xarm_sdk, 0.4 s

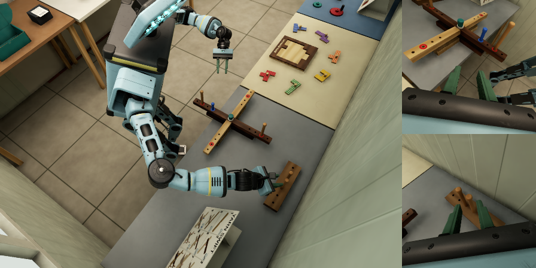R 640 -480 168, 77 27 -57, 34 -94 1, 30. L 380 162 143, 0 -83 -55, -100 0 0, 34. Base. Camera 382 -891 1240, -7 50 -86, 100 8 -4
right.set_servo_cartesian([640.1, -479.9, 168.4, 179.4, -55.1, 20.3])
right.set_gripper_position(235)
left.set_servo_cartesian([379.6, 162.2, 143.4, -179.7, -56.5, -90.5])
left.set_gripper_position(260)
base.move(0.0, 0.0, 0.0)

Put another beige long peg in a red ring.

right.set_servo_cartesian([673.7, -466.8, 120.3, 179.6, -54.8, 20.2])
right.set_gripper_position(228)
left.set_servo_cartesian([379.9, 162.1, 143.0, -179.7, -56.5, -90.5])
